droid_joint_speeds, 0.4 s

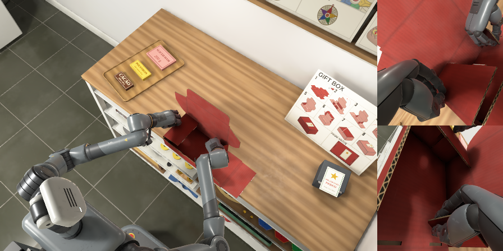R joints 36 36 -46 87 45 -50 -19, 658 -112 841, 26 -16 -95, 52 85 0, 0, tips 17 38 123, 24 51 124, 6 51 123, -13 50 119. L joints 20 32 -33 106 18 -51 14, 633 112 916, 34 -1 -94, -80 52 -30, 0, tips 19 -50 115, 25 -65 123, 6 -60 122, -14 -68 121. Torso joints 680. Base. Camera 107 -406 2245, 37 30 -88, 59 -81 -3

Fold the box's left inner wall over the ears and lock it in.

[0.00, 0.00, 0.00, -0.01, 0.00, 0.00, 0.00, 1.00, 0.000, 0.000, 0.000, 0.000, 0.000, 0.000, 0.000, 0.000, 0.000, 0.000, 0.000, 0.000, 0.08, 0.12, -0.06, -0.04, 0.21, 0.14, -0.13, 0.69, -0.005, 0.068, 0.019, 0.001, -0.022, 0.010, 0.000, -0.017, 0.007, 0.000, 0.000, 0.000, 0.001, 0.000, 0.000, 0.000]
